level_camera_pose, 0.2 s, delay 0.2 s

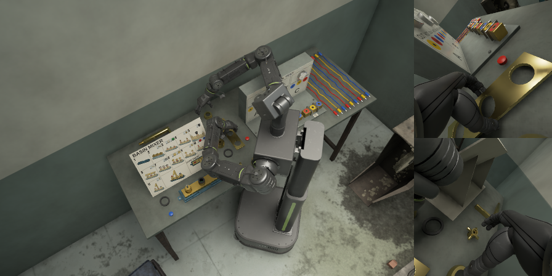R -136 1552 1144, 0 100 0, -86 0 -50, 79, tips 12 -7 104, 20 85 105, 5 85 105, -8 34 55, -18 33 50. L 8 1672 1052, -2 100 3, -87 0 -50, 53, tips 13 -6 104, 20 -71 105, 5 -71 105, -8 -33 50, -18 -33 45. Base. Camera 1692, -7 85 52, 100 8 0
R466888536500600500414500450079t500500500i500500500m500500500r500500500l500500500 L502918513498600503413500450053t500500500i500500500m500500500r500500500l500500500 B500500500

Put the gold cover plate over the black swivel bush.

Ri500501500 L502915513498600503413500450038t501477497i499512499m500512498r500500499l500498498
